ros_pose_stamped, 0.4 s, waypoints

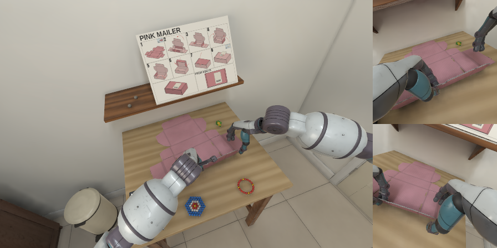R 706 -202 882, -8 25 -96, 100 3 -7, 70, tips 21 13 153, 30 104 155, 6 103 154. L 684 -4 835, -5 -31 -95, -100 -4 6, 0, tips 22 -46 152, 29 -64 153, 6 -66 154. Base. Camera 293 122 1551, 68 -16 -71, -33 -94 -11
right_pose: {position: {x: 0.7055, y: -0.2022, z: 0.8818}, orientation: {x: -0.692, y: -0.709, z: -0.063, w: 0.117}}
right_gripper: {position: 0.0696}
right_thumb: {thumb_x: 0.0214, thumb_y: 0.0133, thumb_z: 0.1531}
right_index: {index_x: 0.0296, index_y: 0.1035, index_z: 0.1549}
right_middle: {middle_x: 0.0056, middle_y: 0.1030, middle_z: 0.1543}
left_pose: {position: {x: 0.6845, y: -0.0043, z: 0.8350}, orientation: {x: 0.714, y: -0.682, z: 0.092, w: 0.130}}
left_gripper: {position: 0.0000}
left_thumb: {thumb_x: 0.0218, thumb_y: -0.0465, thumb_z: 0.1519}
left_index: {index_x: 0.0286, index_y: -0.0644, index_z: 0.1529}
left_middle: {middle_x: 0.0058, middle_y: -0.0658, middle_z: 0.1536}
base: {forward: 0.0000, left: 0.0000, turn_left: 0.000}

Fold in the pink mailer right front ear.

right_pose: {position: {x: 0.7114, y: -0.1988, z: 0.8667}, orientation: {x: -0.686, y: -0.715, z: -0.061, w: 0.122}}
right_gripper: {position: 0.0700}
right_thumb: {thumb_x: 0.0214, thumb_y: 0.0130, thumb_z: 0.1531}
right_index: {index_x: 0.0296, index_y: 0.1039, index_z: 0.1549}
right_middle: {middle_x: 0.0056, middle_y: 0.1022, middle_z: 0.1542}
left_pose: {position: {x: 0.6852, y: -0.0047, z: 0.8260}, orientation: {x: 0.715, y: -0.681, z: 0.088, w: 0.131}}
left_thumb: {thumb_x: 0.0246, thumb_y: -0.0705, thumb_z: 0.1421}
left_index: {index_x: 0.0289, index_y: -0.0504, index_z: 0.1463}
left_middle: {middle_x: 0.0067, middle_y: -0.0573, middle_z: 0.1495}
